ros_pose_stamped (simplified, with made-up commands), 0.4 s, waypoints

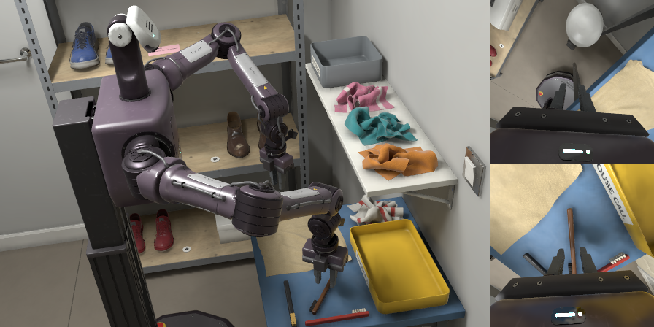R 480 -244 45, 0 0 -100, 84 -55 0, 30. L 423 181 73, 0 0 -100, 58 -81 0, 25. Base. Camera 240 -1318 1207, 4 82 -57, 99 -12 -9
right_pose: {position: {x: 0.4804, y: -0.2436, z: 0.0446}, orientation: {x: -0.880, y: -0.475, z: -0.003, w: 0.001}}
right_gripper: {position: 0.0303}
left_pose: {position: {x: 0.4229, y: 0.1809, z: 0.0729}, orientation: {x: -0.952, y: -0.306, z: -0.002, w: 0.000}}
left_gripper: {position: 0.0247}
base: {forward: 0.0000, left: 0.0000, turn_left: 0.000}

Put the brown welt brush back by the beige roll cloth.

right_pose: {position: {x: 0.4779, y: -0.2461, z: 0.0229}, orientation: {x: -0.884, y: -0.468, z: -0.001, w: 0.000}}
left_pose: {position: {x: 0.3764, y: 0.2012, z: 0.0720}, orientation: {x: -0.990, y: -0.139, z: 0.000, w: 0.001}}
base: {forward: 0.0000, left: -0.0001, turn_left: 0.000}
